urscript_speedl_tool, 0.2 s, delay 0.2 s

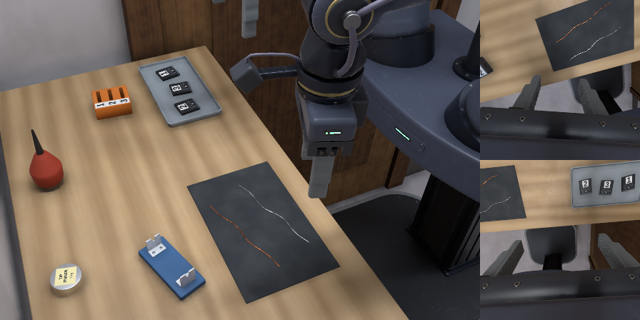R -9 396 751, 0 100 0, -41 0 91, 110. L 93 443 447, 0 100 0, -4 0 100, 55. Camera 631, 0 69 72, 100 -1 0

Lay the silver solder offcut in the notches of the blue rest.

speedl(in_tool([0.000, 0.000, 0.000, 0.00, 0.00, 0.00]), a=5) # right
rq_move(0) # right
speedl(in_tool([0.056, 0.108, 0.128, 0.01, -0.02, 0.70]), a=5) # left
rq_move(181) # left
